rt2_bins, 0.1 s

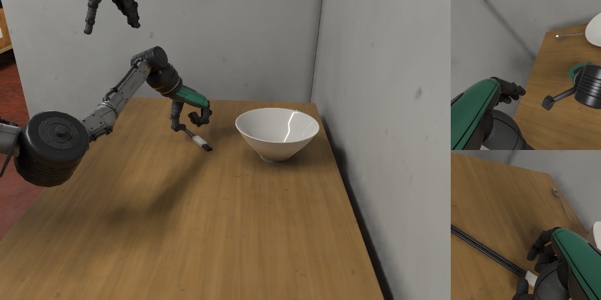R 716 -159 22, -1 -1 -100, 99 -17 0, 17, tips 17 24 106, 17 69 108, 6 43 74, -10 40 66, -22 39 60. L 593 -37 277, 0 0 -100, -100 0 0, 96, tips 15 12 123, 21 -106 124, 4 -106 125, -13 -107 122, -28 -104 102. Camera 169 -911 462, 58 66 -47, 75 -66 1

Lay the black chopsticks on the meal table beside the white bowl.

0 128 128 123 128 128 128 209 128 128 128 128 128 128 128 128 128 128 128 128 128 128 128 128 128 128 128 128 128 0 128 128 128 128 128 128 128 128 128 128 128 128 128 128 128
